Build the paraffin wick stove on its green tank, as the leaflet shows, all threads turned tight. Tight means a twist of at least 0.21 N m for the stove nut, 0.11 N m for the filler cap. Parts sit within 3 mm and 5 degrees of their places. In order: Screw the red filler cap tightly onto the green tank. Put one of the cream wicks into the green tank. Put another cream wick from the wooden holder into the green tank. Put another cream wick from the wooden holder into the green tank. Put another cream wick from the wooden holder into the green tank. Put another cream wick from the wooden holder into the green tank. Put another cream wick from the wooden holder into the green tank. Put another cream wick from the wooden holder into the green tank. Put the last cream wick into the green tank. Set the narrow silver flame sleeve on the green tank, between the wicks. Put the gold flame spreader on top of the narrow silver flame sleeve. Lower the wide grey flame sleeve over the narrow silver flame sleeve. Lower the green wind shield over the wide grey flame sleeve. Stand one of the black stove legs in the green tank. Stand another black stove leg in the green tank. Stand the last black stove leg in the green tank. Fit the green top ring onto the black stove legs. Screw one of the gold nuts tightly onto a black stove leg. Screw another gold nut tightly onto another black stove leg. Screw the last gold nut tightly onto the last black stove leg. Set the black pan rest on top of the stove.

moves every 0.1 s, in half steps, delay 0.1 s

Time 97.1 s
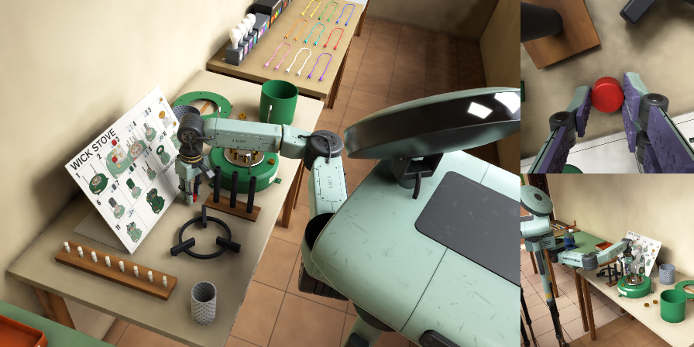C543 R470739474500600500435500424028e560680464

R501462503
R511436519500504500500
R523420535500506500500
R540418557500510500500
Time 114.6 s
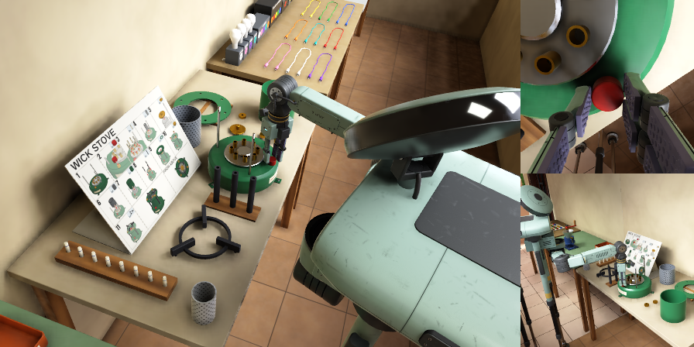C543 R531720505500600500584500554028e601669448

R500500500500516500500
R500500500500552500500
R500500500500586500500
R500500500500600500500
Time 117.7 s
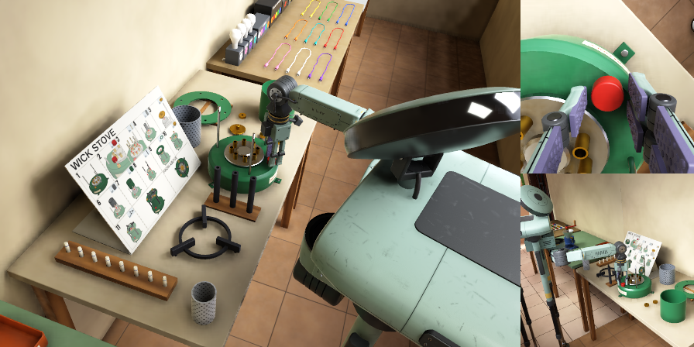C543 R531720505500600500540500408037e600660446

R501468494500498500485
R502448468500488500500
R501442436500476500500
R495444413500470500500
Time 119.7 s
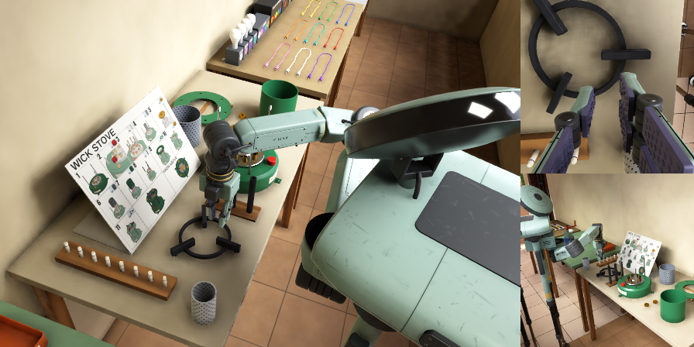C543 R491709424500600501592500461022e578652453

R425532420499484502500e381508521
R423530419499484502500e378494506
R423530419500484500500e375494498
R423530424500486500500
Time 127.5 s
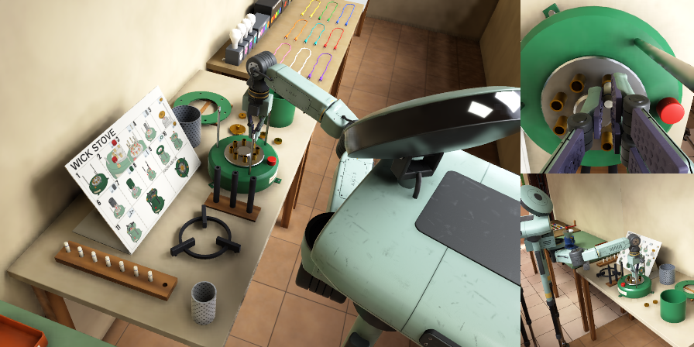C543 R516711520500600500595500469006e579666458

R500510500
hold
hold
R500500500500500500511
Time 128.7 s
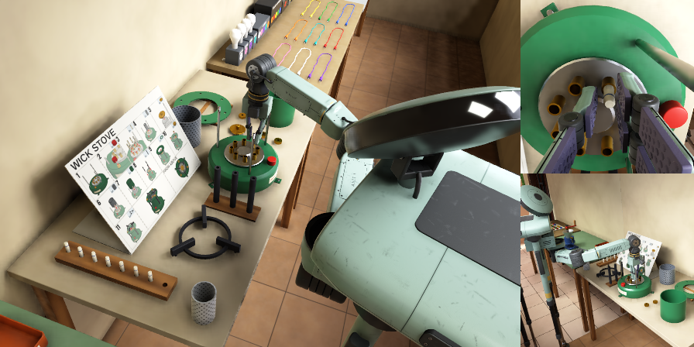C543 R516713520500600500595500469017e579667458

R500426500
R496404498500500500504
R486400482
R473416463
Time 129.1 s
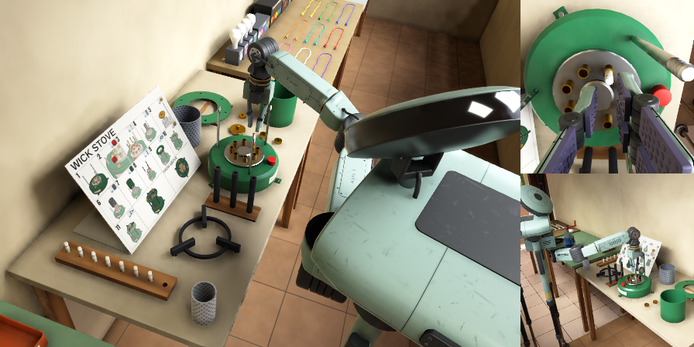C543 R515697520500600500595500469019e576660457

R455458436
R440492416
R435516405
R434520402
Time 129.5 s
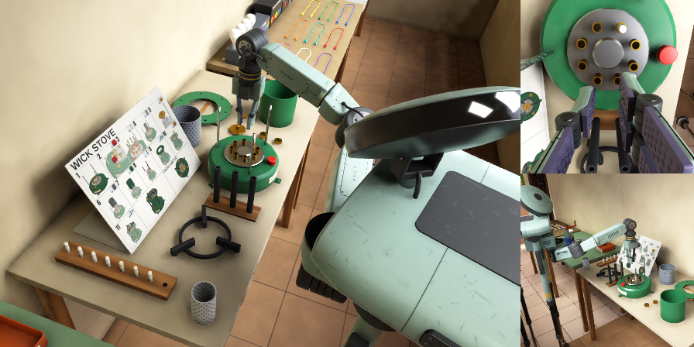C543 R506690506500600501595500469021e575654455

R435520398e496506503
R435518398
R439518400
R438518397
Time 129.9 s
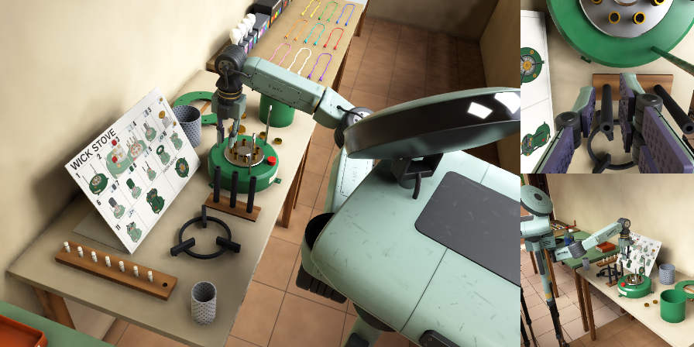C543 R493694486501600501595500469021e575654455

R441520396
R443522397
R444526398
R448530400
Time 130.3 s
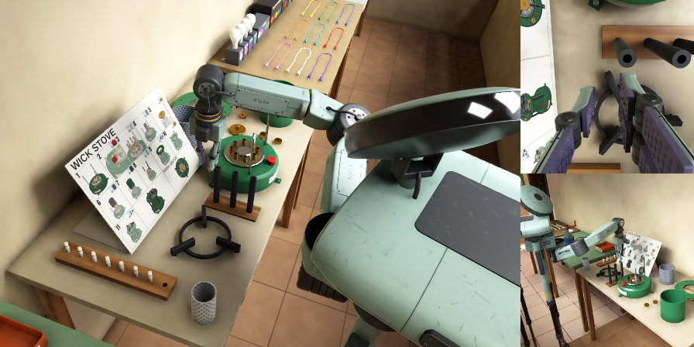C543 R481698465501600501595500469021e570652456

R449534398
R450536396e450502507
R452536397e445510509
R454536396e435530516
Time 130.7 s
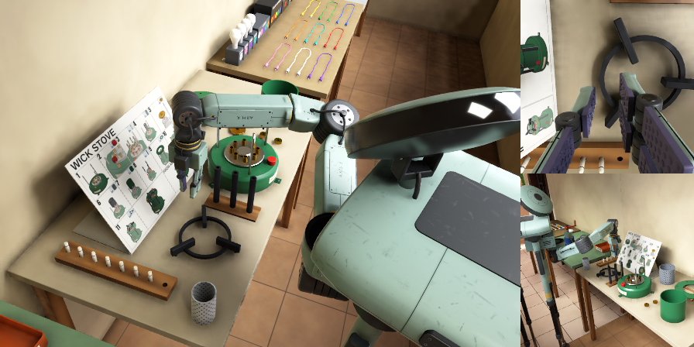C543 R470705444500600501595500469021e561651457

R454536396e425532513
R456536397
R457536395
R460534397
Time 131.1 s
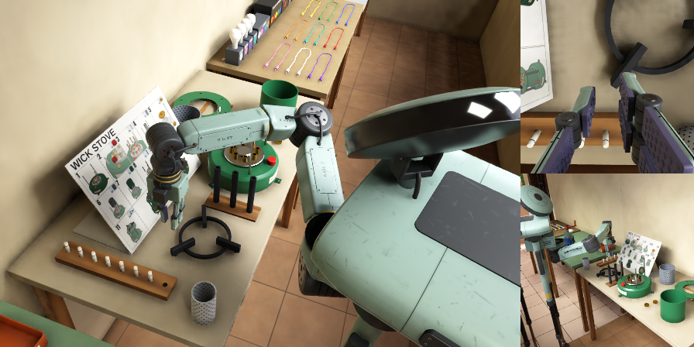C543 R461712423501600501595500469021e546656458

R461534395
R465534401
R473526421e434506484
R482516449
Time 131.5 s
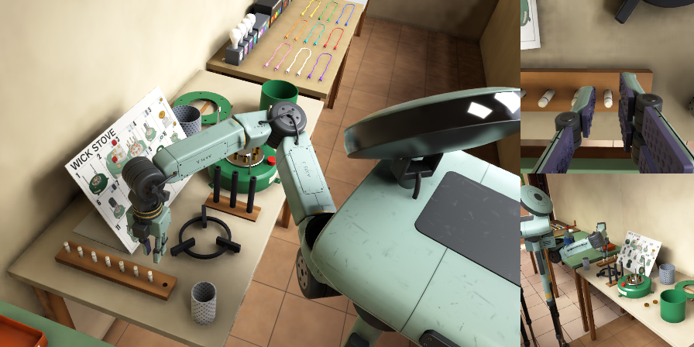C543 R454719402501600501595500469021e529654455

R491508476
hold
hold
hold
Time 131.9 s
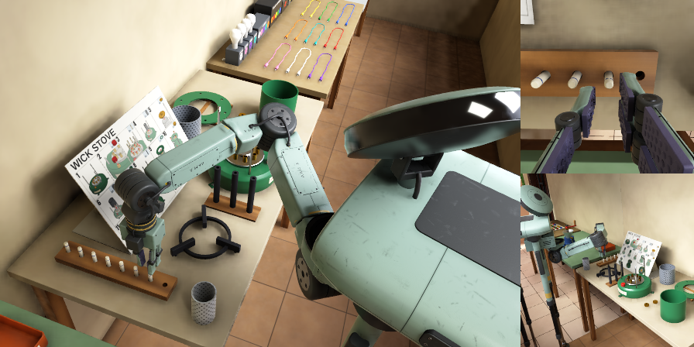C543 R452721397500600500595500469021e523655453

R500510500
R500524500
R500540500
R500548500499502502500
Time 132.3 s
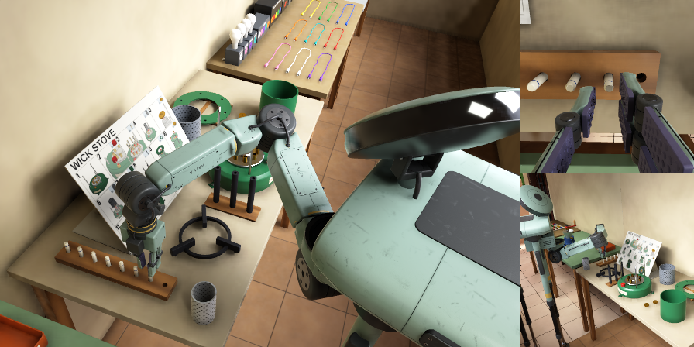C543 R452724397500600500595500469021e523656454

R500540500
R500526500
hold
hold
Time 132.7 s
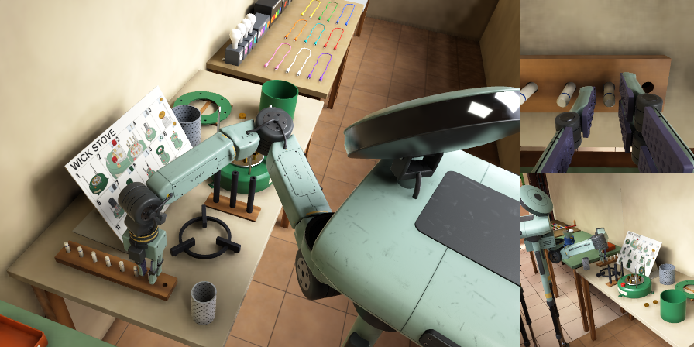C543 R452731397500600500595500468021e522659454

hold
R500500500500500500478
hold
hold
hold
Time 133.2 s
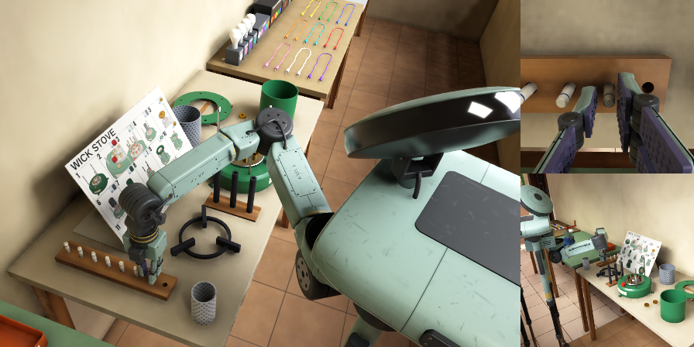C543 R452731397500600500595500468015e522659454

hold
hold
hold
hold
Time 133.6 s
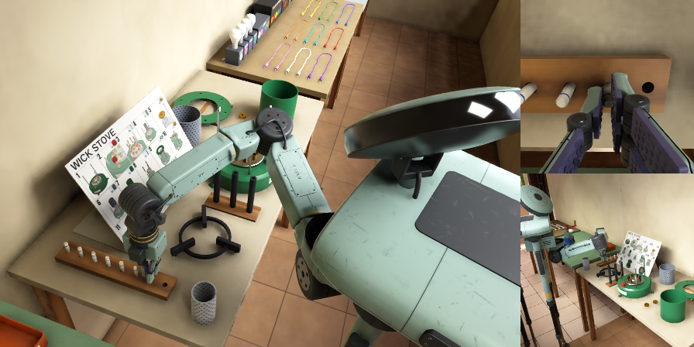C543 R452731397500600500595500468007e522659454

hold
hold
R500488500
R501474503
R503452512
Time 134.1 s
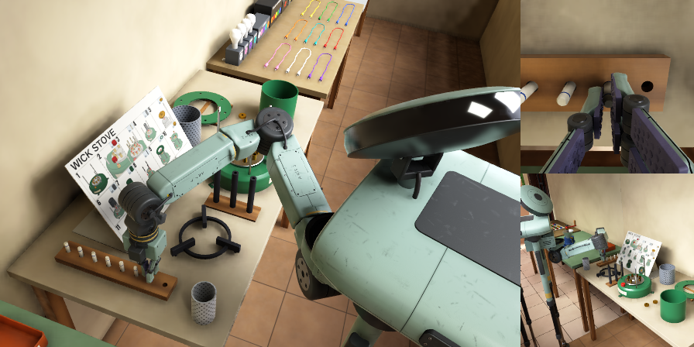C543 R452730397499600500595500468006e522659454

R509442528
R515444561
R523456586e568500519
R530466599
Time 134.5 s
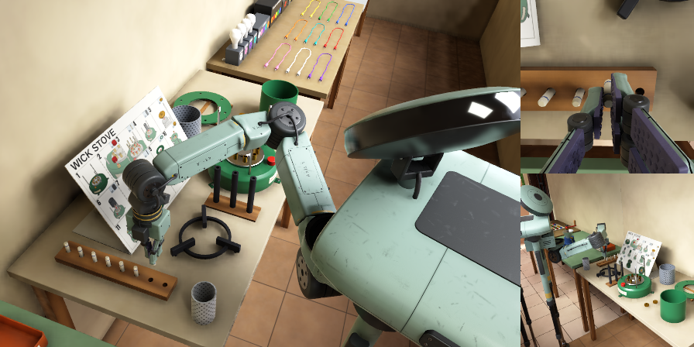C543 R454719406499600500595501468006e528655455

R531468601
R533468602
R534468600
R536468601
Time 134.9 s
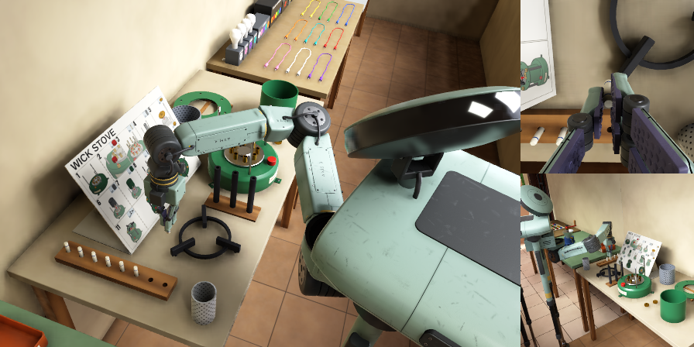C543 R461712427499600499595500468006e544656459

R536468601e556506503
R539468600e553508501
R538470598
R539470599
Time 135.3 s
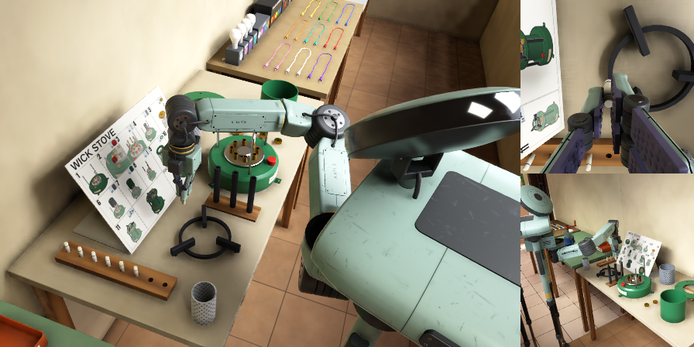C543 R469706447499600499595500468006e557657459

R541468599
R545472597
R546476599
R548488600
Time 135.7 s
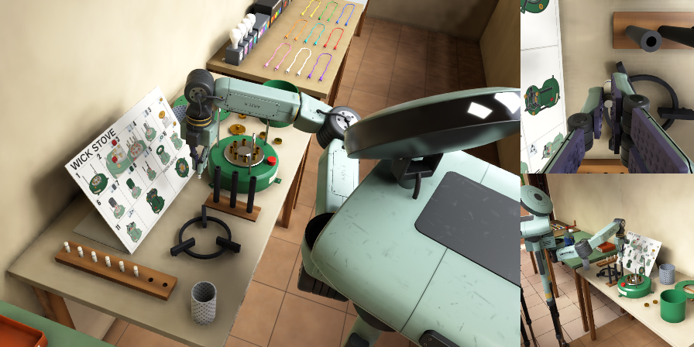C543 R477699467499600499595500468006e565657458

R549496601501498498500
R549504597
R549506597
R553510598
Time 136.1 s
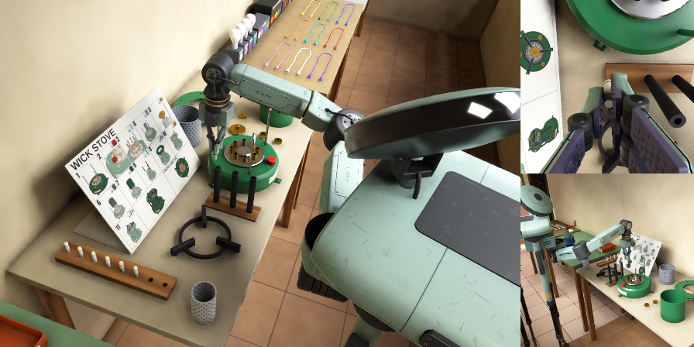C543 R487699488500600499595500469006e569658458

R554510596e510518502
R556510597e505516503
R556512597e496512505
R554514592e491512505
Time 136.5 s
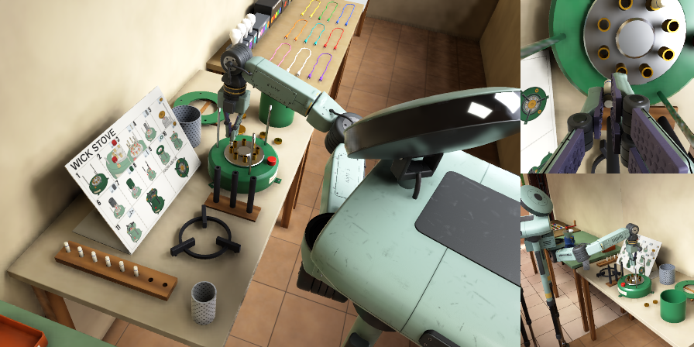C543 R499701508500600498595500469006e571661459

R550518581
R535526557
R518528531
R506520512
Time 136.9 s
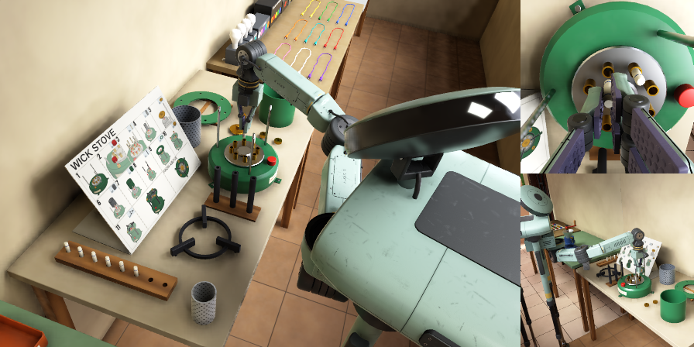C543 R508705522500600499595500469006e569664460

hold
hold
hold
R498502499
R496504500
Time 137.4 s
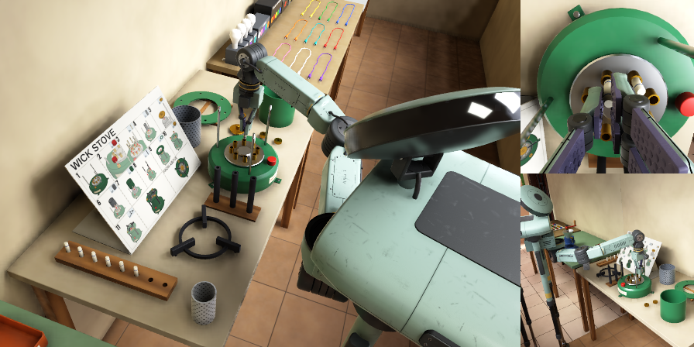C543 R508707523500600499595500469006e569665460

R496508500502500501500
R498510499
R500510500
R500510500
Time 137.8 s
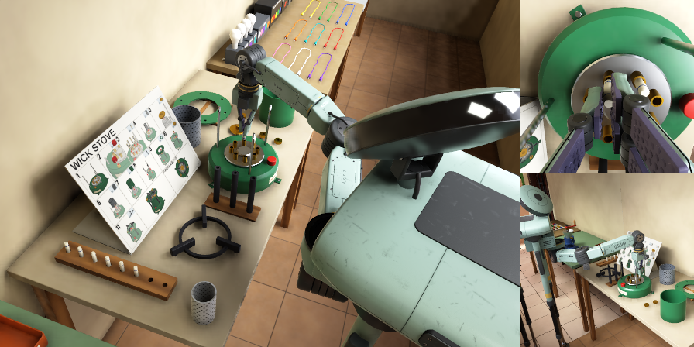C543 R508708523500600500595500469006e570666460

R500512500
R500514500
R500512500
R500510500
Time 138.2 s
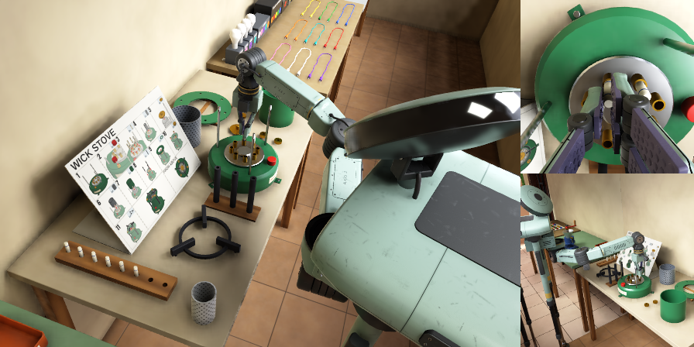C543 R508710523500600500595500469006e570667460

R500510500
R500512500
R500510500
hold
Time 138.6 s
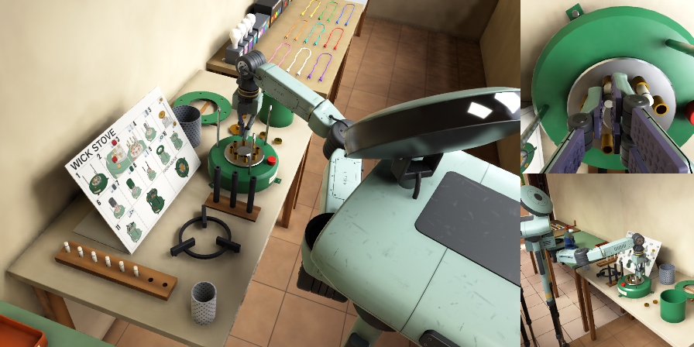C543 R508713523500600500595500469006e571668460

hold
R498502499500500500511
hold
hold
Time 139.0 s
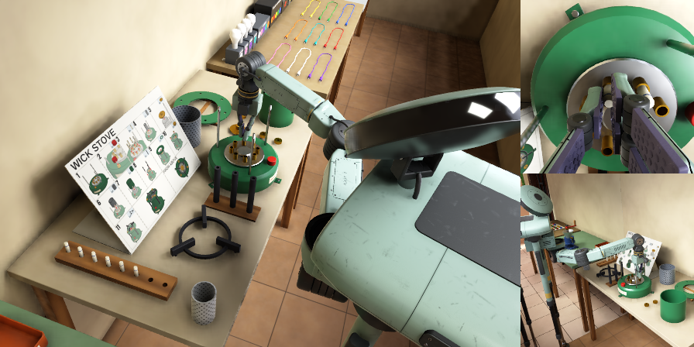C543 R508713523500600500595500469008e571668460

R500502500
hold
hold
hold
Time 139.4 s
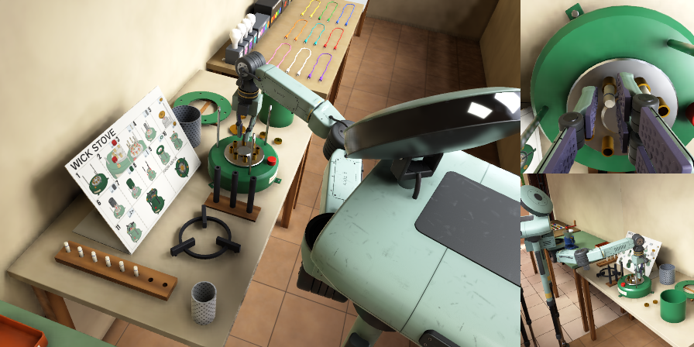C543 R508713523500600500595500469017e571668460

hold
R500484500
R498466495500500500505
R485446475500498500500
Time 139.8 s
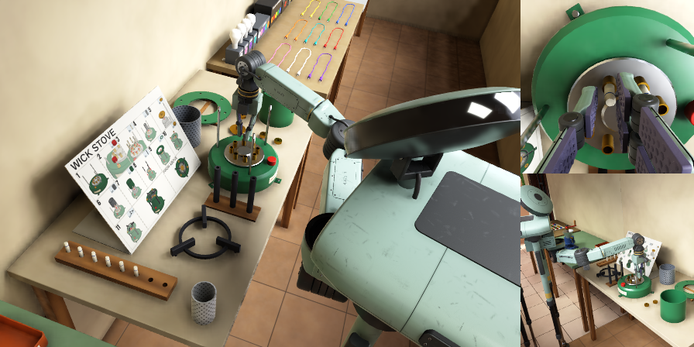C543 R508711523500600500595500469017e571668460

R473442450500496500500
R459454423500492500500
R452474406498492499500
R446486399498490499500
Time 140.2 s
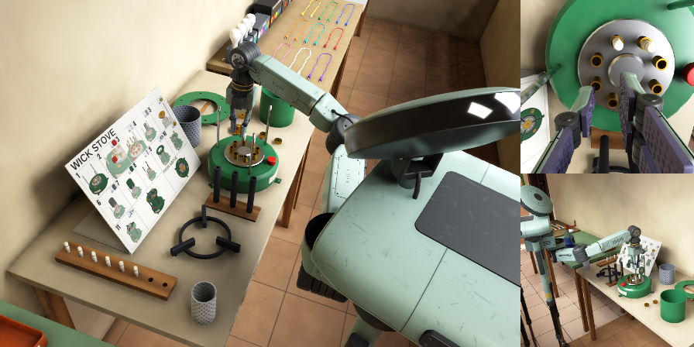C543 R501701511500600501596501473022e572662459

R444488398498490499500
R444488394497490501500
R444488394497492501500
R443492396499492502500e481494502
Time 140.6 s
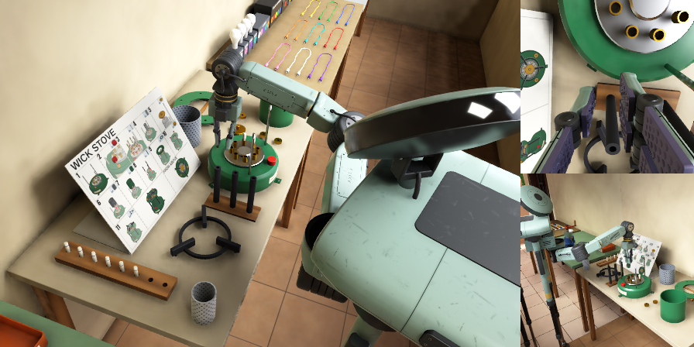C543 R490699490500600500598500479022e572660458

R443496397500490500500e473496505
R444502398498490499500
R445508396497490501500
R446518399497490501500
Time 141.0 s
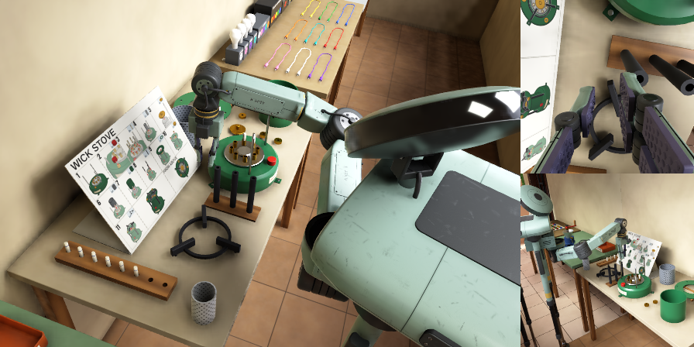C543 R479698469500600501599500486022e567658458

R447528402497492501500
R445534401498492499500
R447534402500490500500
R449534403499490502500
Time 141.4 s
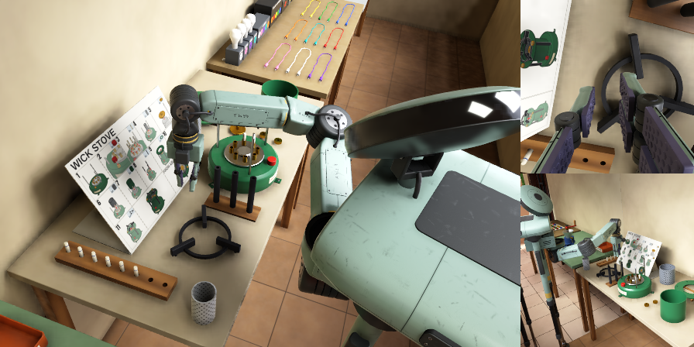C543 R468704449500600500600500492022e558657459

R448534400499492502500e433510501
R446534404499492502500
R446534404498490499500
R447534402498490499500
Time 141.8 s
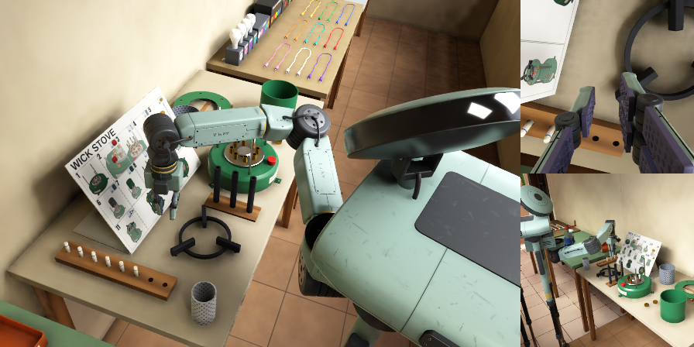C543 R457711429500600500600500498022e544658459

R449534403500492500500
R448534404499492502500
R451532408499492502500
R462524431499494502500
